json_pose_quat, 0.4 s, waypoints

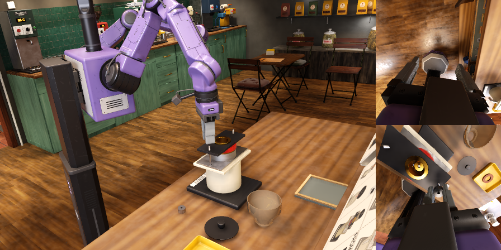R 200 -567 229, 0 0 -100, -34 -94 0, 23. L 586 35 254, 0 0 -100, 0 -100 0, 94. Base. Camera -286 -1295 633, 46 80 -38, 85 -52 -8
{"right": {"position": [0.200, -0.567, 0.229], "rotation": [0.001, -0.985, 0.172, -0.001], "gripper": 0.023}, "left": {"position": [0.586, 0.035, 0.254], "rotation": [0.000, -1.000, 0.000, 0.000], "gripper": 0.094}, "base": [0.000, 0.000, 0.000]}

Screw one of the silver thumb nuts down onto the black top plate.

{"right": {"position": [0.200, -0.567, 0.212], "rotation": [0.001, -0.986, 0.167, -0.001], "gripper": 0.000}, "left": {"position": [0.585, 0.036, 0.254]}}
